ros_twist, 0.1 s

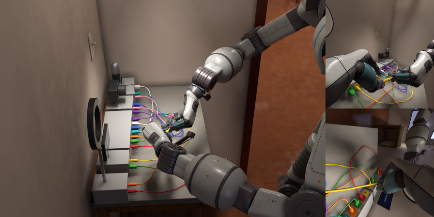R 600 75 138, 83 22 -52, -35 92 -16, 0, tips 20 52 154, 25 66 155, 9 56 79. L 602 157 164, -3 -75 -66, -85 36 -38, 11, tips 21 -36 153, 23 -80 155, 9 -55 93. Base. Camera 327 1274 1084, 19 -80 -57, -98 -21 -4

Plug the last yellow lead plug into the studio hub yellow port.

right_twist: {linear: {x: 0.000, y: 0.000, z: 0.000}, angular: {x: 0.00, y: 0.00, z: 0.00}}
right_gripper: {position: 0.001}
right_thumb: {thumb_x: 0.000, thumb_y: 0.000, thumb_z: 0.000}
right_index: {index_x: 0.000, index_y: 0.000, index_z: 0.000}
right_middle: {middle_x: 0.000, middle_y: 0.000, middle_z: 0.000}
left_twist: {linear: {x: 0.000, y: 0.000, z: 0.000}, angular: {x: 0.00, y: 0.00, z: 0.00}}
left_gripper: {position: 0.011}
left_thumb: {thumb_x: 0.000, thumb_y: 0.000, thumb_z: 0.000}
left_index: {index_x: 0.000, index_y: 0.000, index_z: 0.000}
left_middle: {middle_x: 0.000, middle_y: 0.000, middle_z: 0.000}
cmd_vel: {linear: {x: 0.000, y: 0.000}, angular: {z: 0.00}}
